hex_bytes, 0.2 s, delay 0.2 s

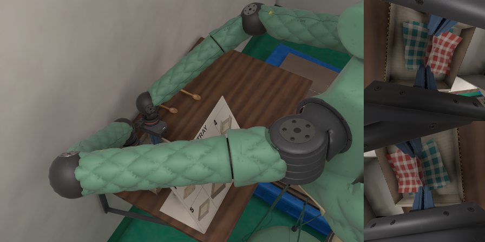R -111 1479 963, 12 96 -27, -81 25 53, 3. L -162 1480 888, 28 96 -5, 80 -26 -54, 3. Base. Camera 1534, 0 81 59, 100 1 0

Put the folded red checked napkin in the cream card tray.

7F287F8327BF80D7F4F6380178A8398467FE80BF57800800800
